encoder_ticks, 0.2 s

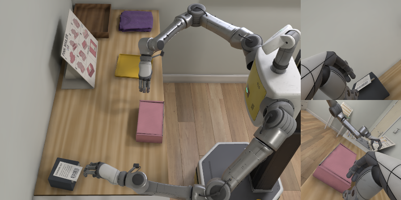R joints 65 66 -64 104 116 -51 -44, 627 -192 904, 2 14 -99, 12 98 14, 30, tips 15 27 135, 25 74 135, 6 74 135, -11 74 132. L joints 40 39 -33 60 -27 3 79, 885 317 897, 71 -21 -67, -64 19 -74, 26, tips 15 -29 134, 24 -72 136, 7 -72 135, -11 -72 131. Torso joints 659. Base. Camera 687 1075 2292, -4 -65 -76, -100 3 3
2791,2802,1325,3226,3370,1468,1549,30,15,27,135,25,74,135,6,74,135,-11,74,132,2505,2491,1677,2729,1744,2080,2946,26,15,-29,134,24,-72,136,7,-72,135,-11,-72,131,659,0,0,2048

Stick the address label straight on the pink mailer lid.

2791,2801,1325,3224,3371,1467,1549,30,15,27,134,25,74,135,6,73,135,-11,74,132,2516,2466,1692,2688,1743,2099,2925,27,15,-30,134,24,-72,136,7,-72,136,-11,-72,131,659,0,0,2048
